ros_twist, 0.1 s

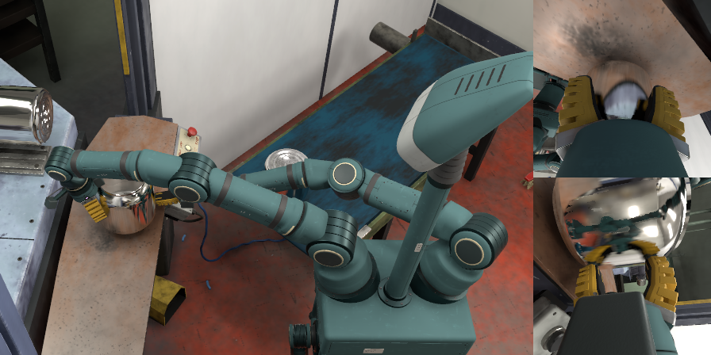R 313 631 373, 0 100 0, 0 0 100, 62. L 240 786 392, 12 -25 -96, 90 43 0, 68. Camera -855 435 1812, 65 -6 -76, -2 -100 6

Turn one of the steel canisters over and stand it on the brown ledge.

right_twist: {linear: {x: 0.000, y: 0.000, z: 0.000}, angular: {x: 0.00, y: 0.00, z: 0.00}}
right_gripper: {position: 0.059}
left_twist: {linear: {x: 0.000, y: 0.000, z: 0.000}, angular: {x: 0.00, y: 0.00, z: 0.00}}
left_gripper: {position: 0.058}
